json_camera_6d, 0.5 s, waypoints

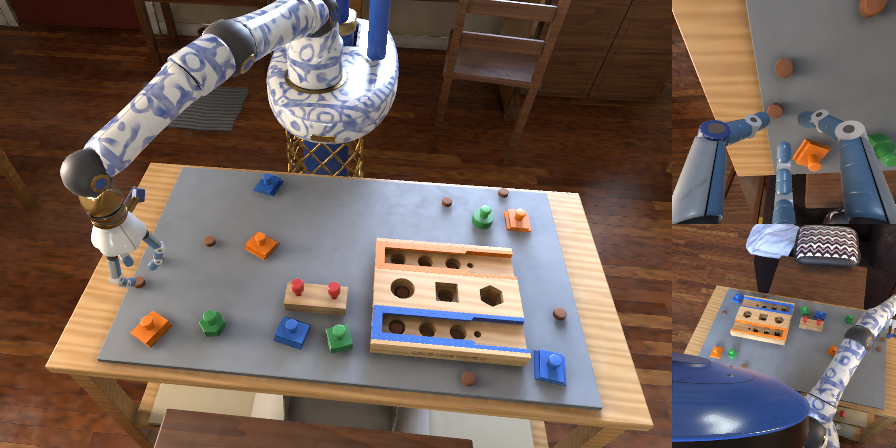R -388 86 940, -1 66 75, 77 48 -41, 38, tips 0 -27 147, 23 13 146, -24 13 146. Base. Camera 843, 1 -65 -76
{"arm": {"position": [-0.388, 0.086, 0.940], "rotation": [0.634, -0.580, 0.512, 0.774, 0.483, -0.410], "gripper": 0.038, "thumb": [0.000, -0.027, 0.147], "index": [0.023, 0.013, 0.146], "middle": [-0.024, 0.013, 0.146]}, "base": [0.000, 0.000, 0.000]}

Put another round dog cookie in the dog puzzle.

{"arm": {"position": [-0.402, 0.091, 0.954], "rotation": [0.638, -0.578, 0.509, 0.770, 0.487, -0.413], "gripper": 0.038, "thumb": [0.000, -0.027, 0.146], "index": [0.024, 0.013, 0.146], "middle": [-0.023, 0.013, 0.146]}, "base": [0.000, 0.000, 0.000]}
